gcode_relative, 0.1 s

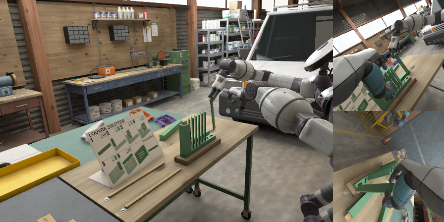R 732 -82 283, 44 -1 -90, 4 100 1, 18, tips 25 31 134, 26 83 136, 9 56 78. L 566 186 325, 32 -38 -87, -58 65 -50, 29, tips 24 -24 133, 24 -92 135, 9 -54 92. Base. Camera 423 1444 708, 36 -88 -30, -93 -36 -6

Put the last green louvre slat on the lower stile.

T1 G91 G1 X-4.2 Y6.6 Z1.4 A0.0 B-0.9 C4.1 S2.8
T2 G91 G1 X0.0 Y0.0 Z0.0 A0.0 B0.0 C0.0 S29.3
